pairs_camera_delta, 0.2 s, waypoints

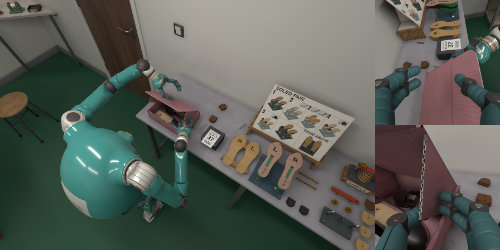R -3 -30 1303, 15 -63 76, 99 14 -8, 0, tips 0 -8 145, 12 10 146, -12 8 145. L -74 -183 1181, 70 57 43, -55 82 -19, 54, tips 0 37 146, 12 -35 146, -12 -35 147. Base. Camera 1213, -2 -54 -84

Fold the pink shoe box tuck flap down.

R: position x=-1 y=+1 z=+3 rotation rx=-0.7 ry=-0.4 rz=-0.5 grip=-1 thumb thumb_x=+0 thumb_y=+12 thumb_z=-6 index index_x=+0 index_y=-18 index_z=-8 middle middle_x=+0 middle_y=-5 middle_z=-2 | L: position x=+2 y=+1 z=-1 rotation rx=+0.0 ry=+0.2 rz=-0.2 thumb thumb_x=+0 thumb_y=+0 thumb_z=+0 index index_x=+0 index_y=+0 index_z=+0 middle middle_x=+0 middle_y=+0 middle_z=+0 | base forward=+0 left=+0 turn_left=+0.0
